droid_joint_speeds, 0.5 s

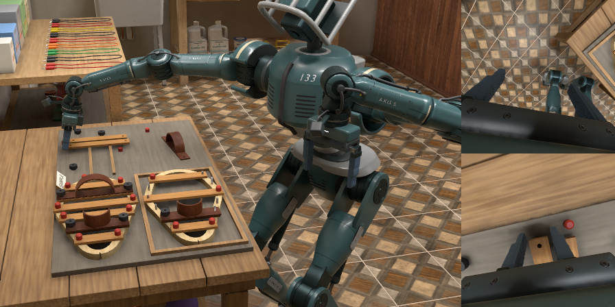R joints 87 66 -113 33 -66 61 -6, 461 -716 40, 21 -12 -97, -51 -86 0, 42. L joints 117 71 -93 111 107 -108 42, 380 342 274, 0 0 -100, 0 -100 0, 110. Torso joints 255. Base. Camera 1371 1055 855, -63 -66 -41, -72 69 0

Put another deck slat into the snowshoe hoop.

[0.03, 0.01, -0.02, 0.11, -0.05, -0.03, 0.10, 0.62, 0.00, 0.00, 0.00, 0.00, 0.00, 0.00, 0.00, 0.00, 0.000, 0.000, 0.000, 0.000]
